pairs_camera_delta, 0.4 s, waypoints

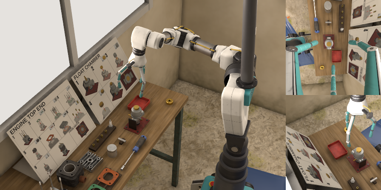R -43 -37 2034, -12 78 62, -50 -58 64, 122, tips 0 -67 199, 59 33 200, -59 33 200. Camera 1544, -1 -76 -65

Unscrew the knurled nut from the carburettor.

position x=+15 y=-1 z=+40 rotation rx=+2.7 ry=+4.2 rz=-6.2 grip=+1 thumb thumb_x=+0 thumb_y=-1 thumb_z=+1 index index_x=+0 index_y=+0 index_z=+0 middle middle_x=+0 middle_y=+0 middle_z=+0
